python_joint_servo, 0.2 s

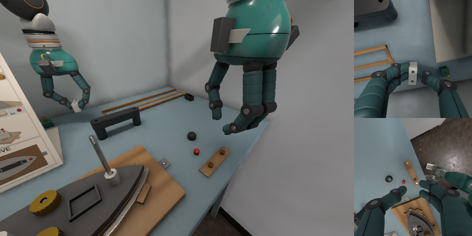R joints 117 58 -106 124 -80 62 70, 358 -121 118, -1 0 -100, -97 -24 1, 25, tips 0 -22 146, 12 21 147, -12 20 147. L joints 110 51 -121 73 -59 58 140, 573 254 72, 2 1 -100, -34 94 0, 11, tips 0 14 145, 12 -14 146, -12 -14 147. Torso joints 473. Base. Head -8 32. Camera 196 -13 227, 84 -12 -53, -14 -99 0
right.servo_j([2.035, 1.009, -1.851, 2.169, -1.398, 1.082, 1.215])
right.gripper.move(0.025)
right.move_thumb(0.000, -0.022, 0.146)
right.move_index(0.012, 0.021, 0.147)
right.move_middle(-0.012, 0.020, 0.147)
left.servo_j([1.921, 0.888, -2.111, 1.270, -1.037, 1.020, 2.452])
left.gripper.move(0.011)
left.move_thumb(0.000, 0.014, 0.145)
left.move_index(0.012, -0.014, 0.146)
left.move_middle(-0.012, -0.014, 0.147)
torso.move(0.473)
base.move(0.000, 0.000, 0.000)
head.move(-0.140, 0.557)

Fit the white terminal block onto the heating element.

right.gripper.move(0.026)
right.move_middle(-0.012, 0.021, 0.147)
left.servo_j([1.934, 0.885, -2.132, 1.380, -1.079, 0.957, 2.527])
left.gripper.move(0.000)
left.move_thumb(0.000, 0.000, 0.139)
left.move_index(0.012, -0.002, 0.142)
left.move_middle(-0.012, -0.002, 0.142)
head.move(-0.141, 0.556)
